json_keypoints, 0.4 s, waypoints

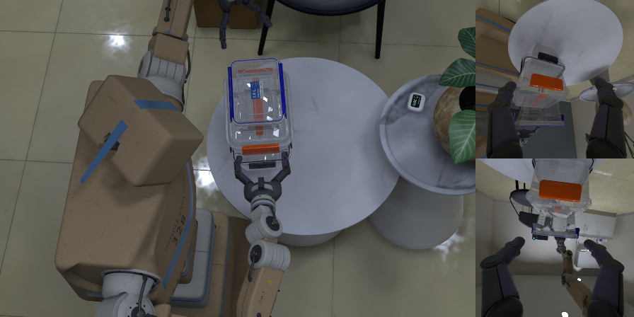R 268 201 333, -10 94 -34, -99 -13 -7, 99, tips 0 -58 146, 0 57 147. L 190 621 274, 30 -47 -83, 84 55 -1, 126, tips 0 75 146, 0 -74 146. Camera 368 -532 1945, -9 41 -91, 99 8 -6
{"right": {"points": [279.2, 88.6, 373.6, 326.6, 208.5, 337.5, 208.7, 193.5, 329.1], "thumb": [0.0, -58.4, 145.9], "index": [0.0, 57.4, 146.5]}, "left": {"points": [154.6, 677.6, 374.0, 251.3, 661.5, 273.4, 129.1, 581.5, 274.8], "thumb": [0.0, 74.6, 145.9], "index": [0.0, -73.7, 146.4]}}

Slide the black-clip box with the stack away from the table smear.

{"right": {"points": [279.3, 88.4, 373.7, 326.9, 208.5, 337.7, 208.5, 193.3, 329.3], "thumb": [0.0, -59.2, 145.9], "index": [0.0, 57.8, 146.4]}, "left": {"points": [122.4, 661.0, 328.8, 208.4, 670.2, 218.1, 112.4, 560.8, 230.8], "thumb": [0.0, 74.5, 146.0], "index": [0.0, -74.1, 146.3]}}
